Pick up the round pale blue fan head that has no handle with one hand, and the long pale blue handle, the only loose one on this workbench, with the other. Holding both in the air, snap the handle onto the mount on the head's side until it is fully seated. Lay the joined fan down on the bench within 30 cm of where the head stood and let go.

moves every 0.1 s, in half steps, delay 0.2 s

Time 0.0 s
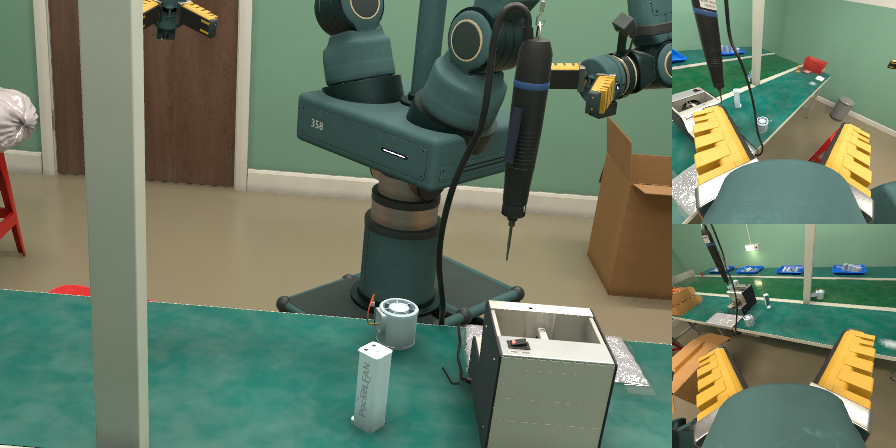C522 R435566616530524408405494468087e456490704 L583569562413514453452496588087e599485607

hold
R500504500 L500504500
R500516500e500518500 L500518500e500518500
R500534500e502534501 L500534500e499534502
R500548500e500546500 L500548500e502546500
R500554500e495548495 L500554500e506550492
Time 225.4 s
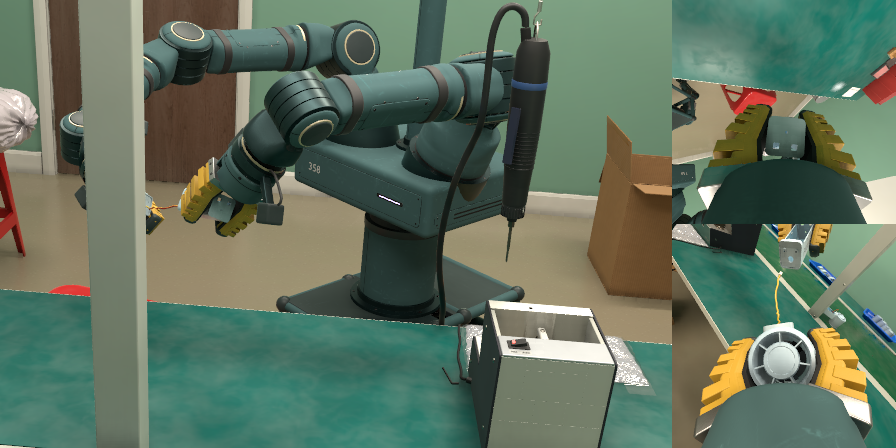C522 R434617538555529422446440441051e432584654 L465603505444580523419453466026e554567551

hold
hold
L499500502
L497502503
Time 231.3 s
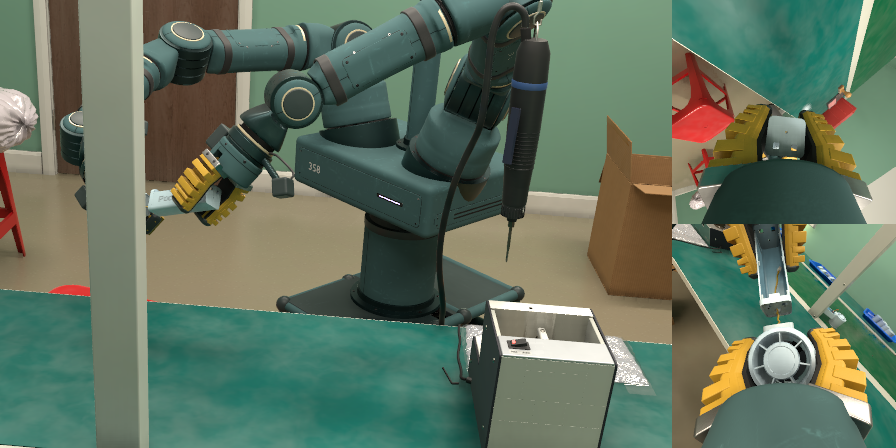C522 R434617538555529422446440441051e432584654 L458609526437575480447440440026e561538563

L489504513498496500500
L483506516498494500500
L483506516498494500500
L486504512
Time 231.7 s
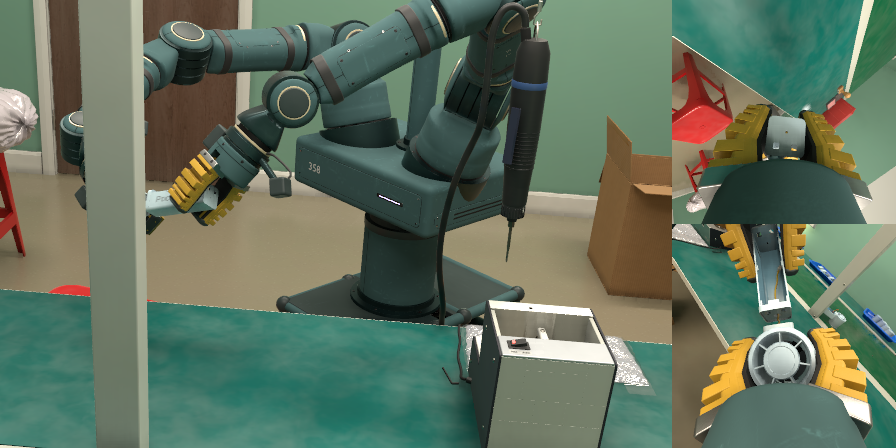C522 R434617538555529422446440441051e432584654 L456609528437575478448439440026e559536564

L489502507
hold
L498502499
L498502499
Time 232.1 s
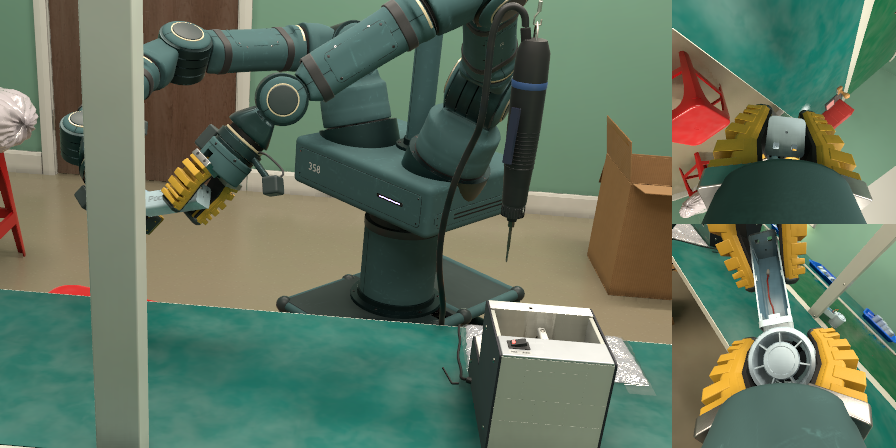C522 R434617538555529421446440441051e432584654 L454610530438575476449439439026e554534566

L497504497
L497502495500500500500
L497502495500502500500
L495502495500504500500
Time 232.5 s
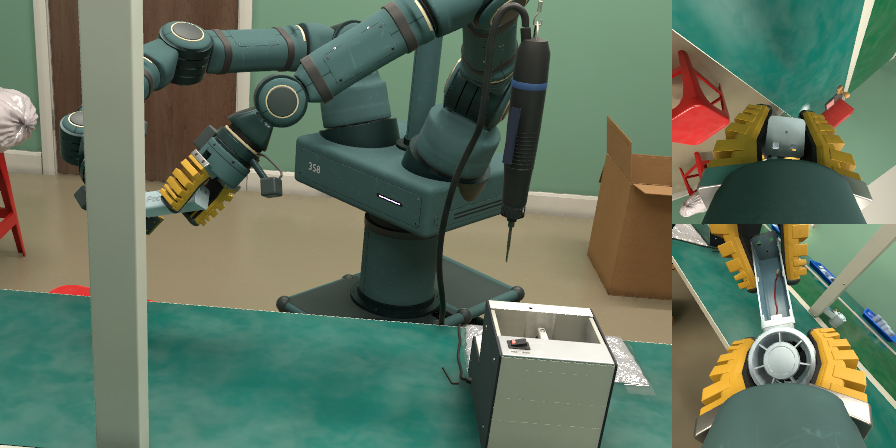C522 R433618538555529422446440441051e432584654 L453610529437575477449439439027e554534566

L493502496502504500500
L493502498502504500500
L496502499502504500500
L496502501
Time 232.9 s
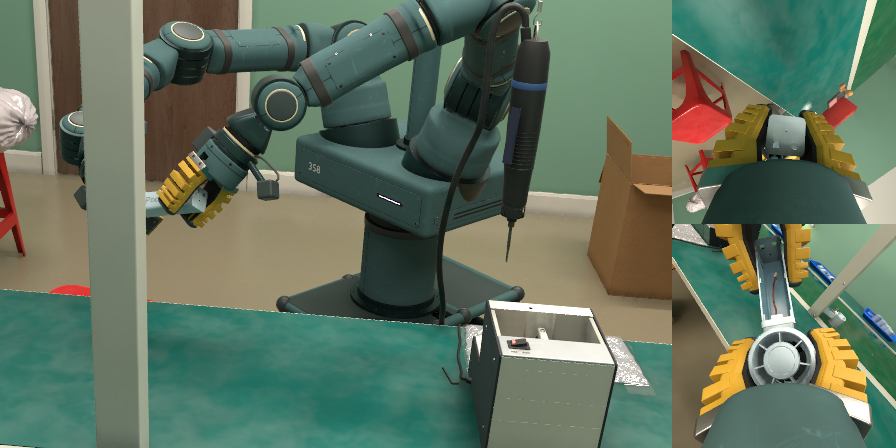C522 R433618538555529421446440441051e432584654 L452611528437575480447439440027e555537564

L495502503
hold
hold
hold
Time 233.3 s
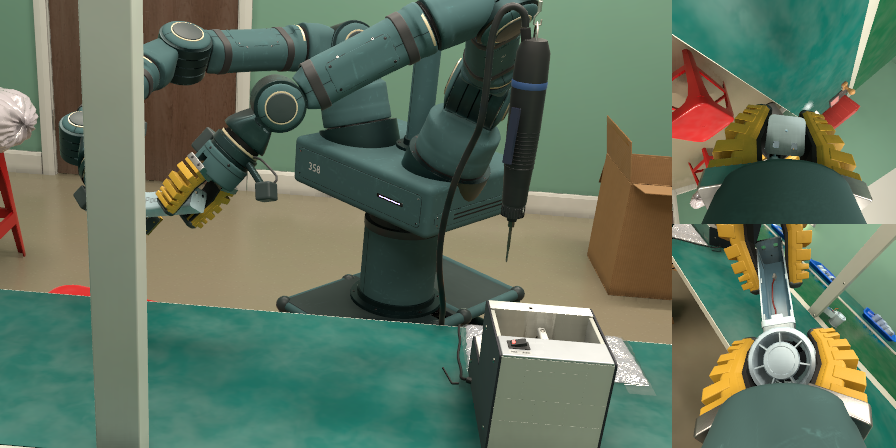C522 R433618538555529421446440441051e432584654 L452611528437575481446440441027e556539562

L493502504
L491504506
L487506507
L485506508
L484506510
L484506510
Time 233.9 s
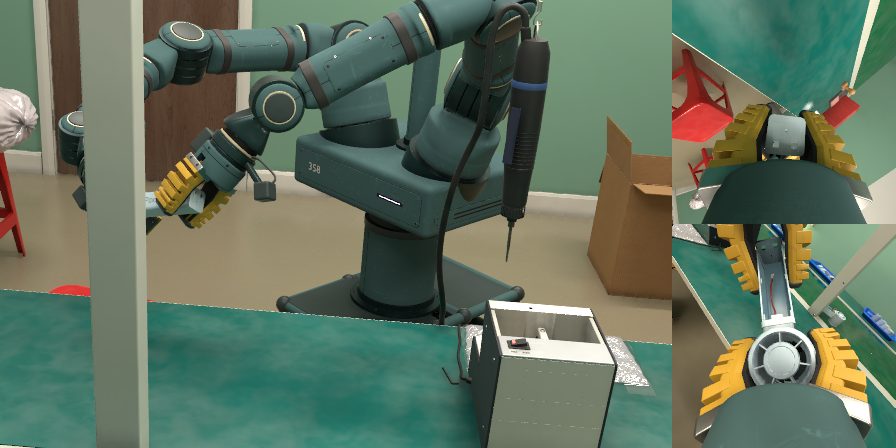C522 R433618538555529421446440441051e432584655 L451611529437575481446440441027e555539563

hold
hold
hold
L495500505
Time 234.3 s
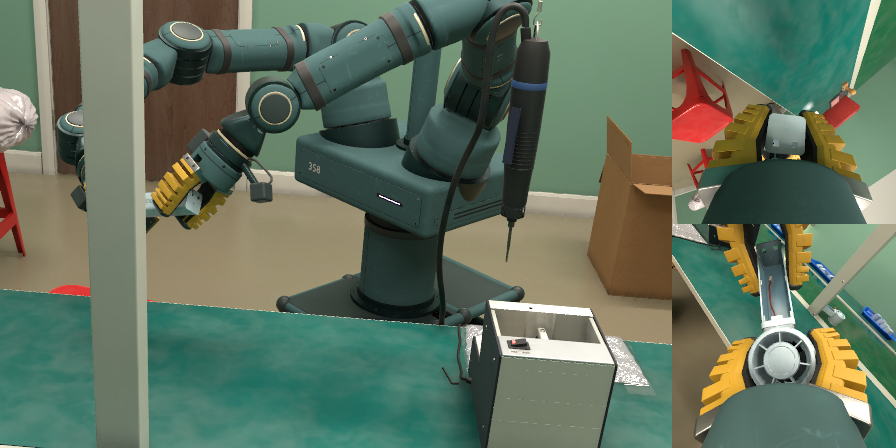C522 R432618539554529421446440441051e432584655 L450612529437575481446440441027e554539563

L500498502
L506498499
L506498499
L506498499
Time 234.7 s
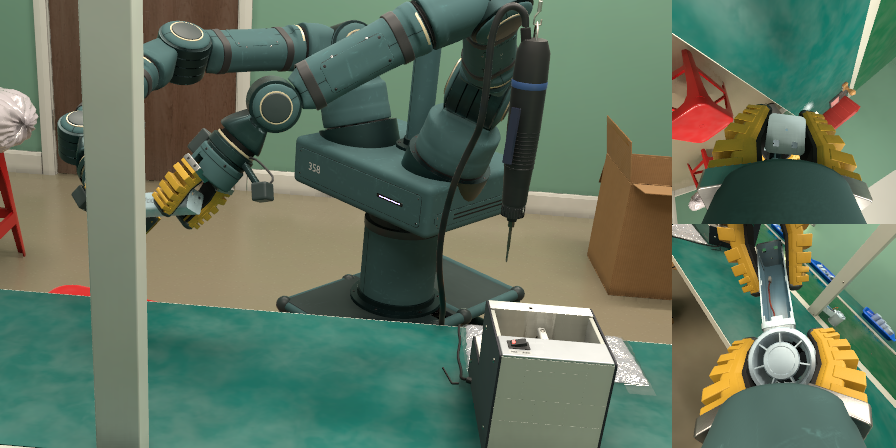C522 R432618538554529421446440441051e432584655 L451611529437575481446440441027e554539563

L506496499
hold
L504498499
L504498499
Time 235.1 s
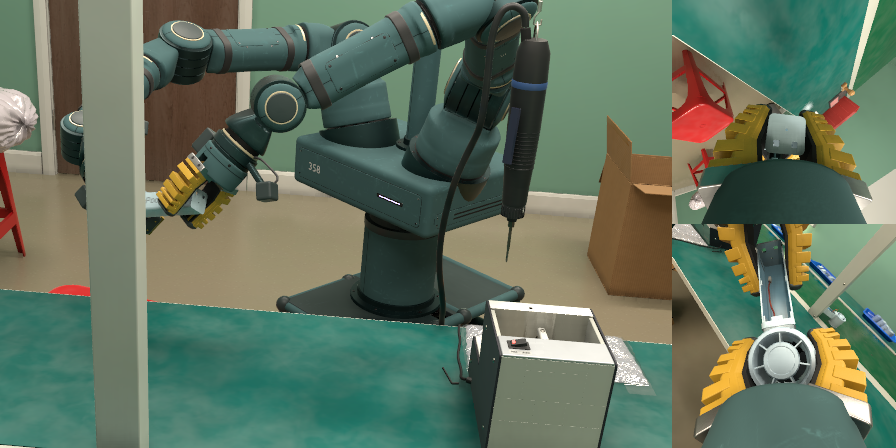C522 R434617538555529421446440441051e432584654 L452611528437575481447440441027e556539563

hold
hold
hold
L500500500
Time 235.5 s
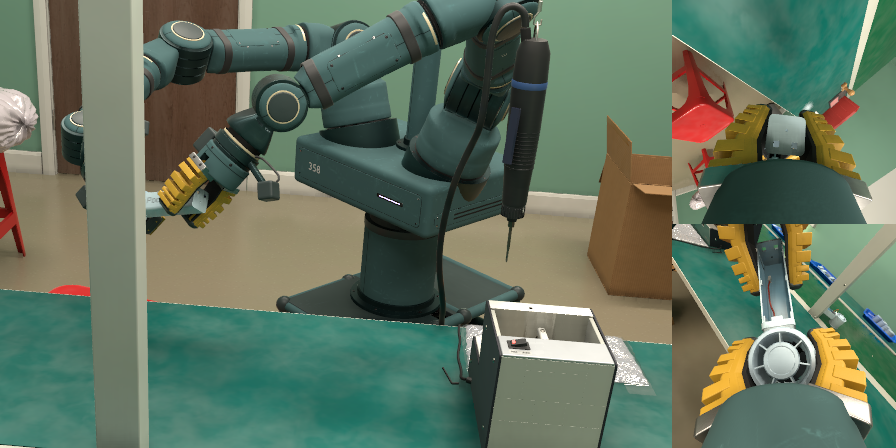C522 R434617537555529422446440441051e432584654 L453611528437575481446440441027e556539563

L498502500
L496502501
L496502501500502500540
L498502500500500500540
L500502500500500500540
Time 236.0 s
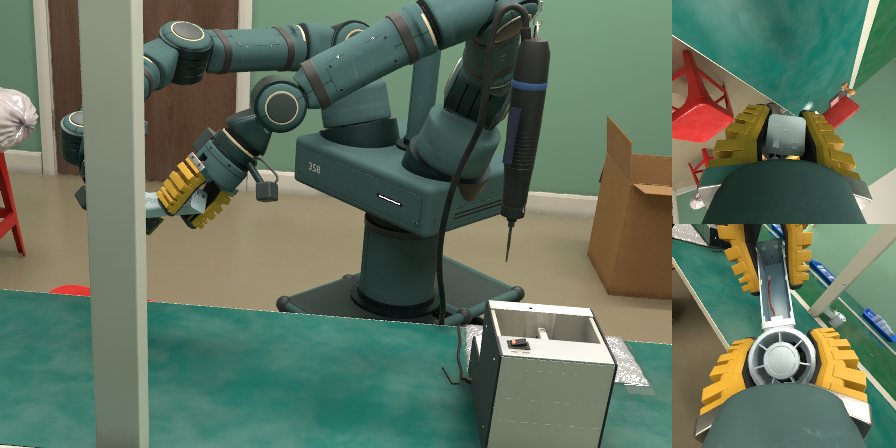C522 R434618538555529421446440441051e432584654 L452611528437575481446440441027e556539562

L500500500500500500535
hold
hold
hold
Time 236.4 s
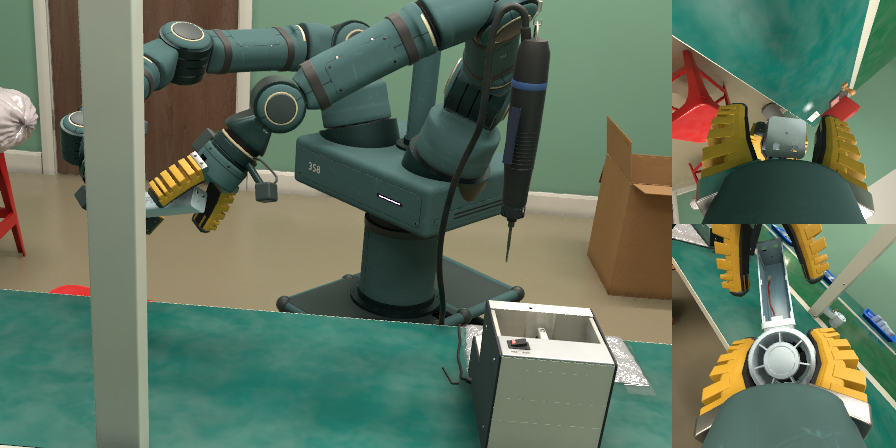C522 R434617538555529422446440441051e432584654 L452611528437575481446440441067e556539562

hold
L507492502
L516482506
L527466510
L538456511
L548448513
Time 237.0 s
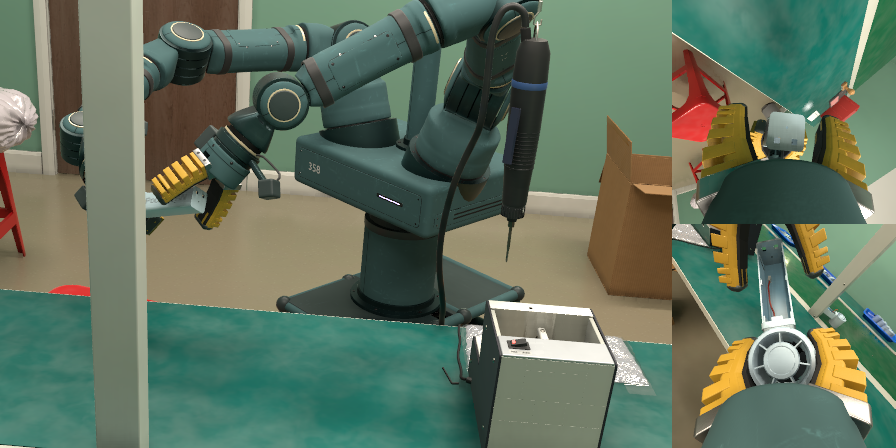C522 R434617538555529422446440441051e432584654 L454609529437575481446440441067e557538563

R502500500 L555444515
R508502498502504500500 L562442518
R513504495505506497500 L571440520e576466533
R524506488509510496500 L578438522e580464540
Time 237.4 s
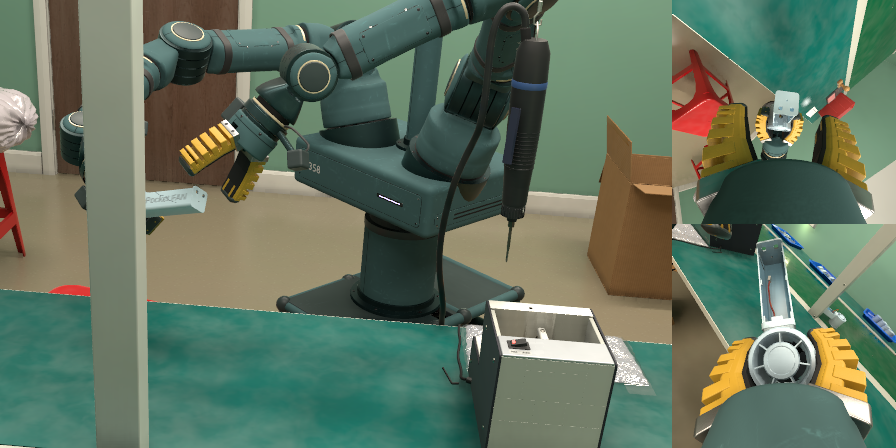C522 R434617538555529422446440441051e432584654 L463599531437575481446440441067e568530568

R537510483513514495500 L579438522e576462551
R547514480517518492500 L578438522e568462559
R548514478518520491500 L575440521
R546512478518520491500 L568446518
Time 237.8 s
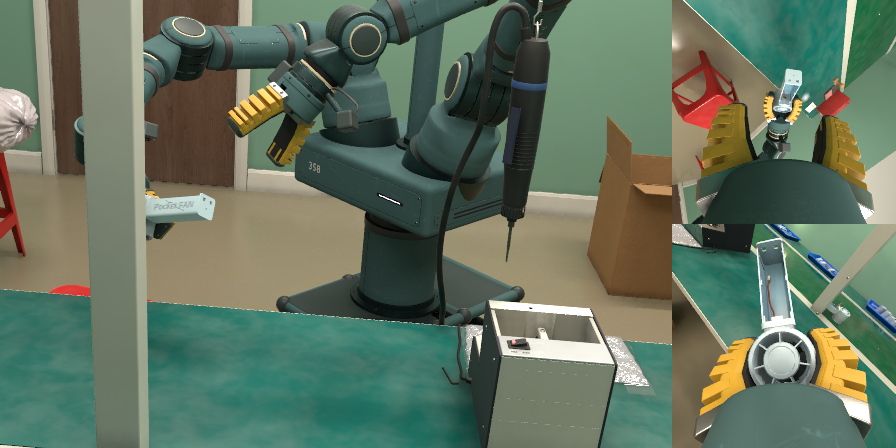C522 R439619535550532420440446441051e432582654 L479586536437575480447440441067e583522577

R542512479517518492500 L557456515e539472556
R539512482517518492500 L547462513e535484543
R544514479518518491500 L538468511e539500523
R552514475520522491500 L531476507e537510509
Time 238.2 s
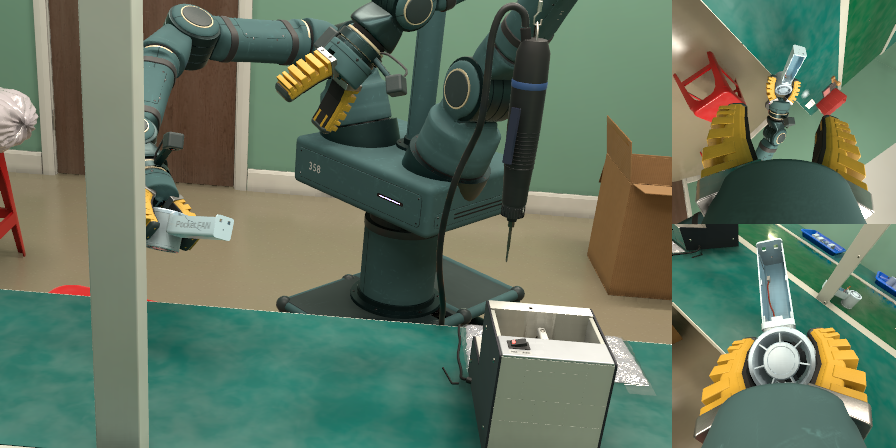C522 R448622531541539418429457444051e436576651 L493575540437575481446440441067e594514590

R553514475520522491500 L517488502e523508501
R555516474522522488500 L504496501e508504500
R552514475522522490500 Le500502500
R555516474522522490500
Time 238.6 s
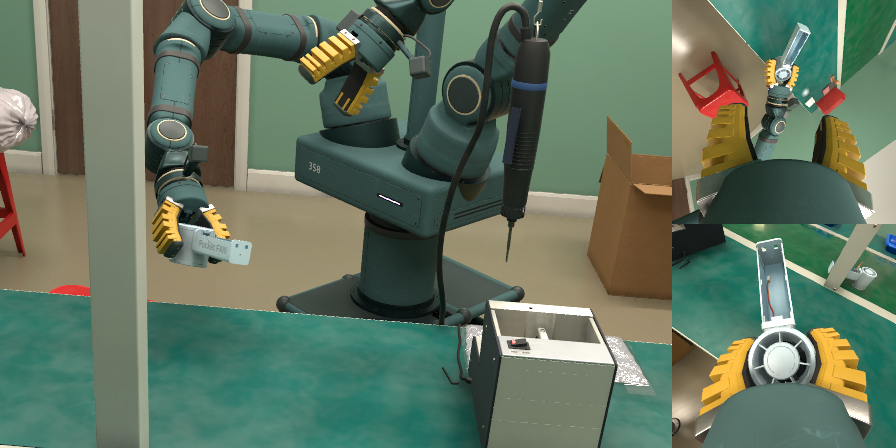C522 R459625526533548419419471450051e444568643 L500570542437575481446440441067e601515594

R555514474520524491500
R555516474522524490500
R554516476522522490500
R552516477520522491500
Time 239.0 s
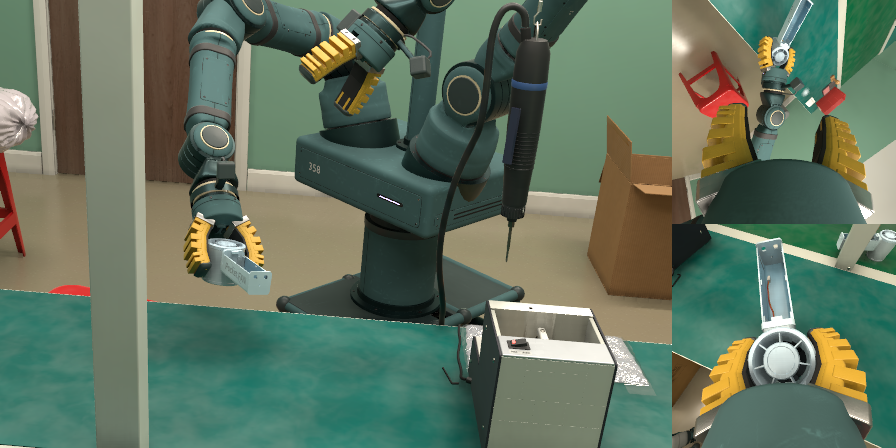C522 R470628520524559423409485460051e459561633 L500569542437575481446440441067e601515594

R545520481517520492500
R539526482515516492500
R526534487511510495500
R517540492506506499500
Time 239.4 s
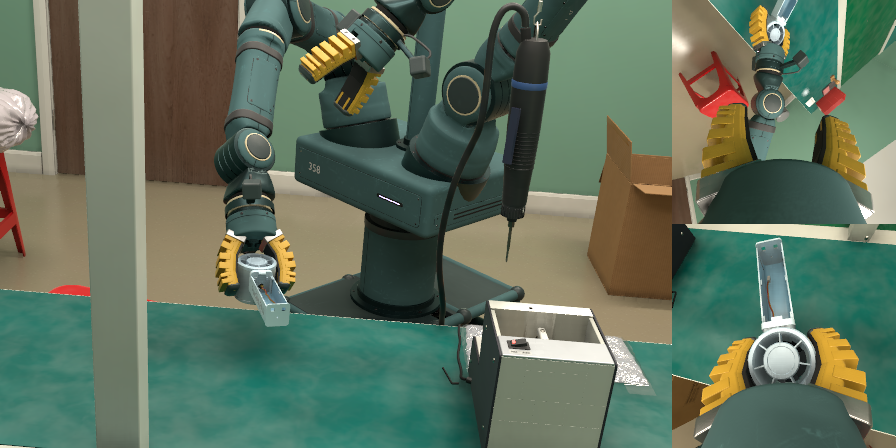C522 R481632515517568429404496474051e479558624 L500569542437575481446440441067e601515594

R510542498502504500500
R502538500
R500528500
R500520500
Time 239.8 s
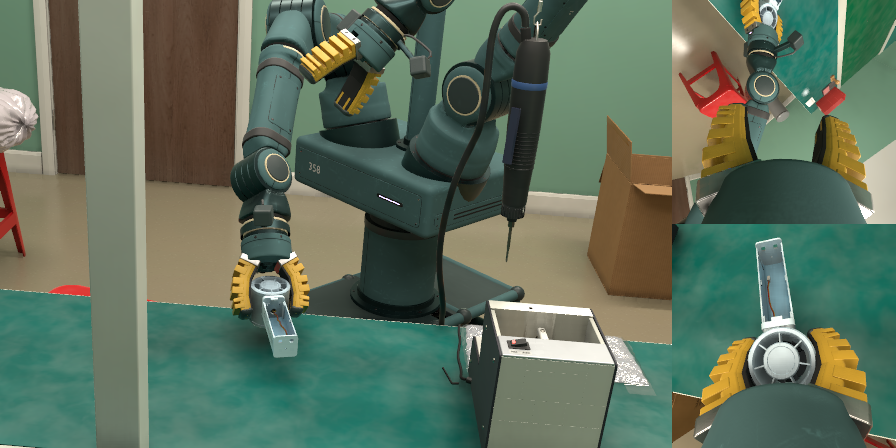C522 R485640513514572432402500479051e486563620 L500569542437575481446440441067e601515594

R500512500
hold
hold
hold
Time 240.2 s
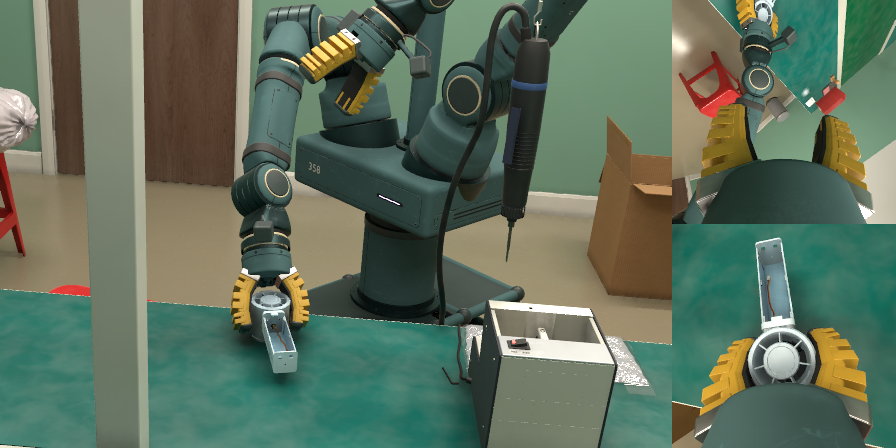C522 R485645513514571431402500479051e485566619 L500569542437575481446440441067e601515594

R500502500502500500532
hold
R500500500500500500500
hold
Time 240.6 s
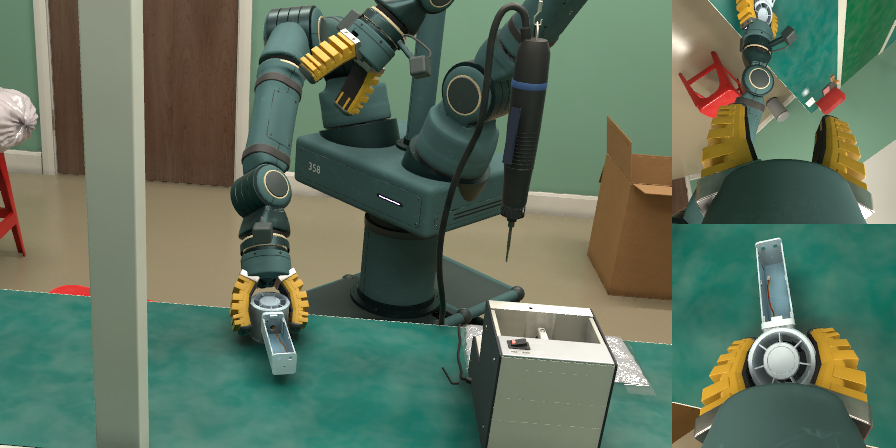C522 R485645513514572432402500479051e485567619 L500569542437575481446440441067e601515594

hold
hold
R500500502
R499494506
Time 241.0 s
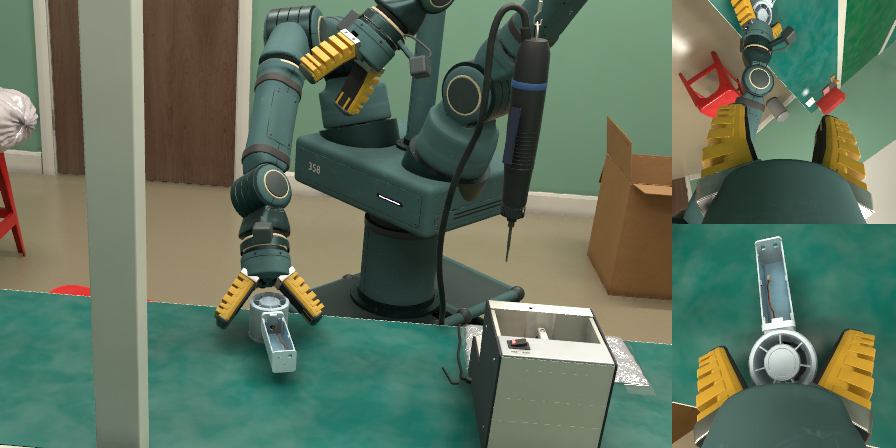C522 R485645513514572432402500479087e485567619 L500569542437575481446440441067e601515594

R498486515
R494472524
R494462532
R491448539
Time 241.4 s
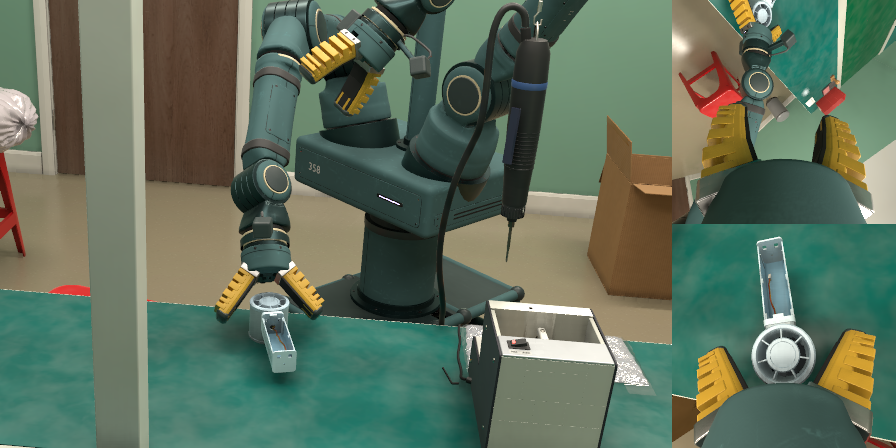C522 R485643516514572432402500479087e484564620 L500569542437575481446440441067e601515594

R492440541
R490432542
R492434541
R493448531
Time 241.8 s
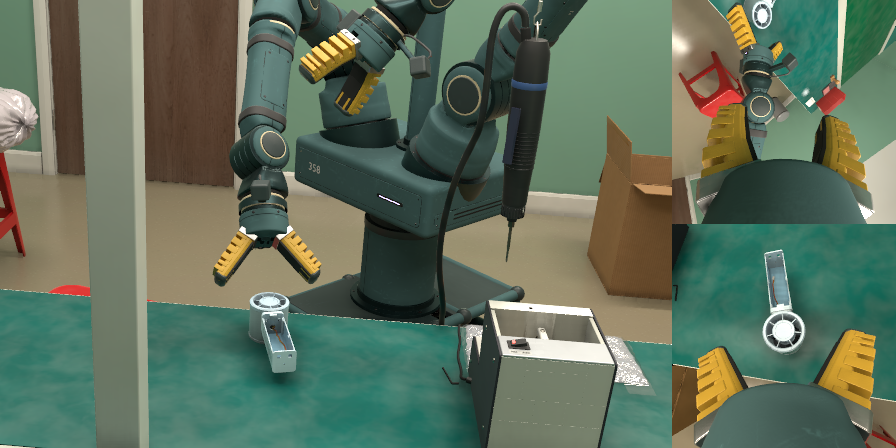C522 R483632524514571431402500480087e480551626 L500569542437575481446440441067e601515594

R497464519
R498484509
hold
hold
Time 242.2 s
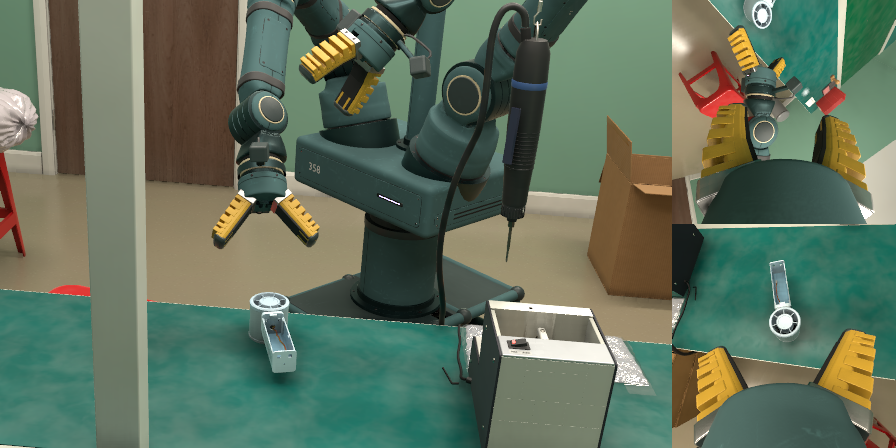C522 R482622530514571432402500479087e479540633 L500569542437575481446440441067e601515594

hold
hold
hold
hold
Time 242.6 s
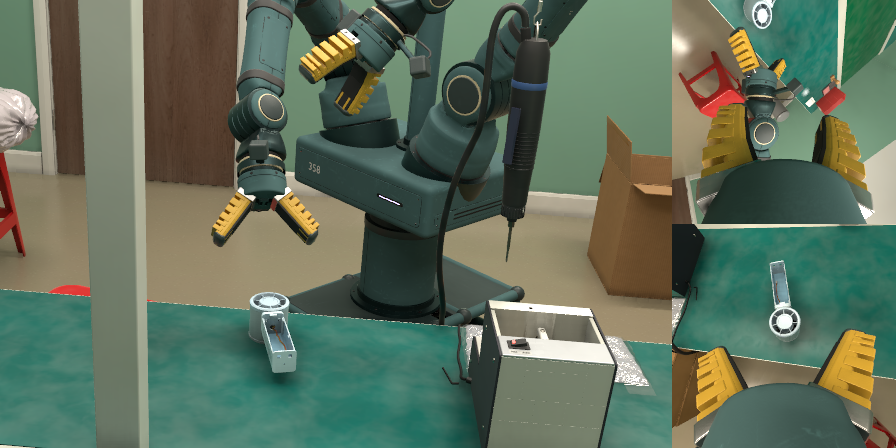C522 R482622530514572432402500479087e479540633 L500569542437575481446440441067e601515594

hold
hold
hold
hold
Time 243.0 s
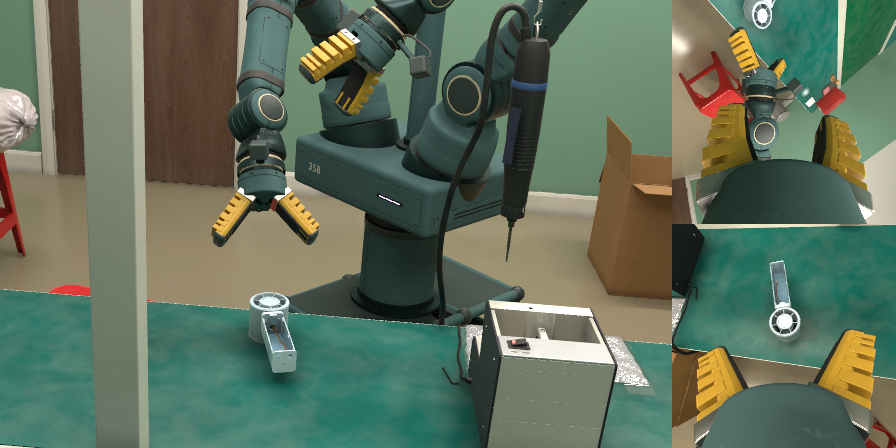C522 R482622530514572432402500479087e479540633 L500569542437575481446440441067e601515594

done
